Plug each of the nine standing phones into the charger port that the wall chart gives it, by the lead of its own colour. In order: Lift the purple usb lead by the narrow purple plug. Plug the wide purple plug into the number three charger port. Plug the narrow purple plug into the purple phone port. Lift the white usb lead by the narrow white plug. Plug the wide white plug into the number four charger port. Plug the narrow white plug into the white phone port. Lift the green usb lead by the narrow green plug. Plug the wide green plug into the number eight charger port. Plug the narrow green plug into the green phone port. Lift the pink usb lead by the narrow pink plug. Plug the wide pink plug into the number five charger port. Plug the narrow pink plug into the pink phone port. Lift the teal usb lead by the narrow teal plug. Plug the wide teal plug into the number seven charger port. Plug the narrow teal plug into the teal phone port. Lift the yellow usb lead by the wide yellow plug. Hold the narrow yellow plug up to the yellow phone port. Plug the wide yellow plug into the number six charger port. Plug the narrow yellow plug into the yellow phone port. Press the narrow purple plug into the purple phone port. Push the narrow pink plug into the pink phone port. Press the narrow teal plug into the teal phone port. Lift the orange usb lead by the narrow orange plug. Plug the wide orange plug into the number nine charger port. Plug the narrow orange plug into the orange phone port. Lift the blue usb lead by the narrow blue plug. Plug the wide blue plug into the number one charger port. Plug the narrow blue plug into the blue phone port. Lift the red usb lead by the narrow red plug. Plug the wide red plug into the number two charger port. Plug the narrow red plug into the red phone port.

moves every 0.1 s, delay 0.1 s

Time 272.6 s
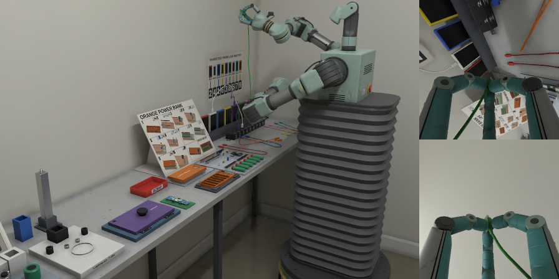C517 R540494783426457552465590525010t500490631i513505632m487505632e622513814 L548622779433567532561574472007t500508631i512494633m489494633e550603709

B511476446
B513471436
B515468430
Lt500490494m526511474 B515467427
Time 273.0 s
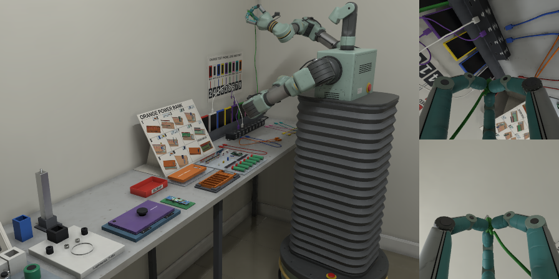C517 R556494815436458564470591529010t500490631i513505632m487505632e644513831 L564622809439567543555574462007t500508631i512494633m489494633e555603741

B515468427
B514470432
B512474441
B509479453
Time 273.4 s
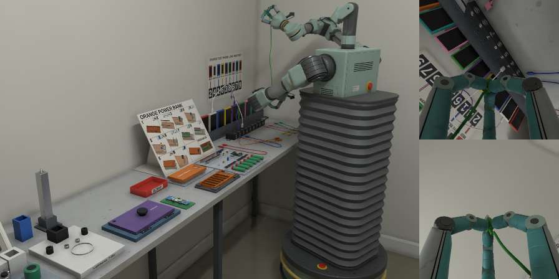C517 R584494847450458575476591535010t500490631i513505632m487505632e672513845 L590622840449567554546574452007t500508631i512494633m489494633e566603774

B507485466
B504492482
hold
hold
